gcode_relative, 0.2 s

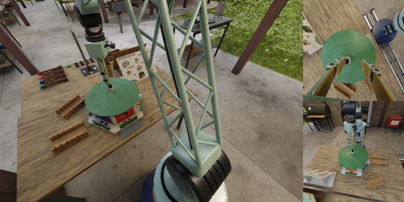R 713 5 380, 1 0 -100, -79 61 -1, 70. Base. Camera 43 162 848, 53 -40 -74, -61 -80 0

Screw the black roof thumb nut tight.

G91 G1 X-23.6 Y0.2 Z12.5
